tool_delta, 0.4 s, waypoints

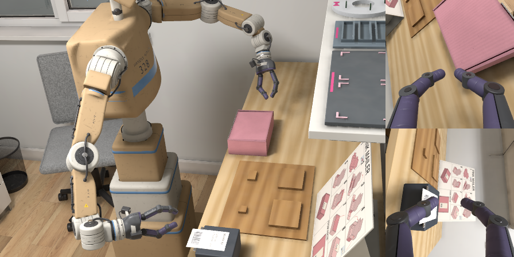R -166 998 1120, 94 13 32, 15 -99 -4, 34, tips 0 -26 146, 0 25 147. L 205 998 1817, 3 75 -66, -73 46 50, 13, tips 0 15 146, 0 -15 147. Base. Camera 1140, -6 53 85, 99 11 0

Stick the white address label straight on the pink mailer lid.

R500500500500500500499t500500500i500501499 L499501499500500500501t500500500i500500500 B489458506
